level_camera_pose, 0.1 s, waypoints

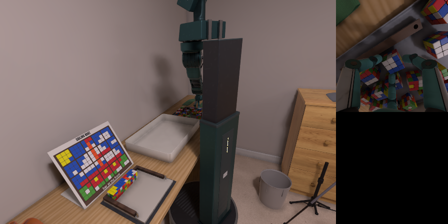R 274 615 1562, 0 100 0, 1 0 -100, 54, tips 0 -35 152, 31 18 152, -30 18 152. Base. Camera 1443, -3 38 93, 100 7 0
R569654640500600500501500400054t500500500i500500500m500500500 B500500500

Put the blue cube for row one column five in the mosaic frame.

R569655641499600500500500400046t500503500i497498500m503498500
